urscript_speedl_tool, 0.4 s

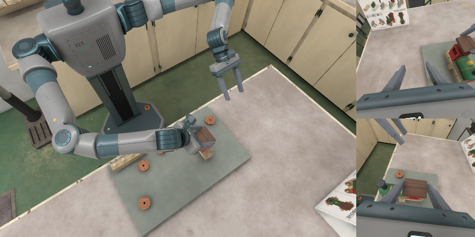R 94 809 341, 57 74 36, 54 0 -84, 79. L 238 786 539, 37 75 -55, -83 0 -55, 71. Base. Camera 1008, -2 88 47, 100 3 0

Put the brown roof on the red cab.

speedl(in_tool([-0.001, 0.001, 0.001, 0.02, -0.01, -0.01]), a=5) # right
rq_move(116) # right
speedl(in_tool([0.000, 0.002, 0.000, 0.00, 0.00, 0.00]), a=5) # left
rq_move(114) # left
set_base([0.000, 0.000, 0.000])
